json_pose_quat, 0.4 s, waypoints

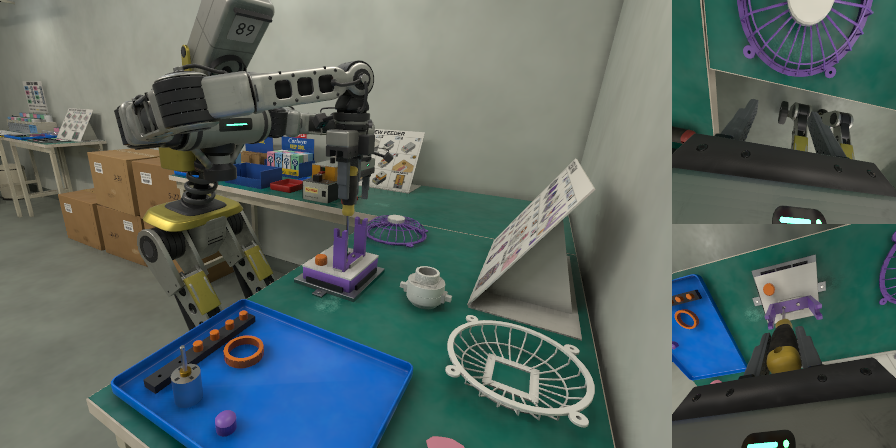R 502 -87 210, 0 0 -100, -1 100 0, 33. L 357 265 98, 1 0 -100, -1 -100 0, 70. Base. Camera 819 -695 375, -47 82 -33, 86 50 3
{"right": {"position": [0.502, -0.087, 0.210], "rotation": [0.002, -0.006, 1.000, 0.002], "gripper": 0.033}, "left": {"position": [0.357, 0.265, 0.098], "rotation": [0.001, -1.000, 0.004, -0.003], "gripper": 0.070}, "base": [0.000, 0.000, 0.000]}

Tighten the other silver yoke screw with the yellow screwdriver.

{"right": {"position": [0.502, -0.087, 0.206], "rotation": [0.002, -0.007, 1.000, 0.002], "gripper": 0.000}, "left": {"position": [0.357, 0.264, 0.098]}}
